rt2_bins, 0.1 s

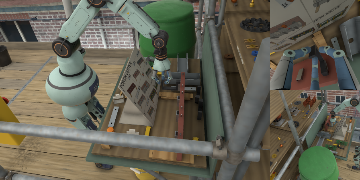R 530 -44 155, 3 -1 -100, 86 51 2, 26, tips 0 -22 146, 18 10 147, -18 10 146. Base. Camera 619 -947 879, -21 73 -65, 98 18 -11

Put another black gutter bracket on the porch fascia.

0 127 130 138 128 128 130 209 128 128 128 128 128 128 128 128 128 128 128 128
